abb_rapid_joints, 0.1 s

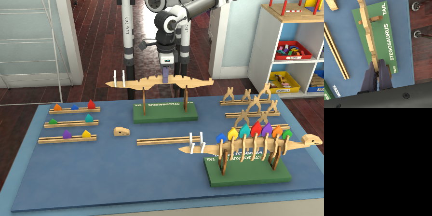R joints -63 107 94 127 78 76 27, 621 -4 183, 0 0 -100, -100 -1 0, 6. Torso joints 660. Base. Camera 1569 -99 739, -81 7 -59, 8 100 1
MoveAbsJ [-63.1,107.1,94.3,127.4,78.3,76.3,27.1], vmax, fine, tool0;
g_MoveTo 5.8;
Set_torso [660.1];
Set_base [0.0,0.0,0.0];

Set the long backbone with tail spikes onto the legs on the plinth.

MoveAbsJ [-62.8,106.4,96.1,127.8,80.3,75.2,26.4], vmax, fine, tool0;
g_MoveTo 0.0;
